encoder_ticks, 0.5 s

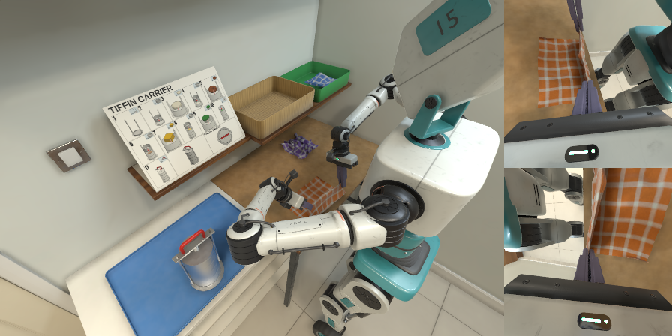R joints 94 40 -121 120 -83 66 -8, 281 -157 73, -29 4 -96, 95 -13 -29, 3. L joints 79 51 -107 111 -61 50 -52, 313 73 97, -31 -61 -73, -95 13 29, 2. Torso joints 401. Base. Camera 30 641 900, 54 -49 -69, -70 -71 -5
3121,2508,675,3415,1100,2798,1953,3,2946,2631,829,3310,1356,2615,1451,2,401,0,0,2048

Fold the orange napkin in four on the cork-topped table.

3110,2493,663,3366,1021,2769,1960,3,2909,2579,846,3207,1340,2588,1368,3,401,0,0,2048
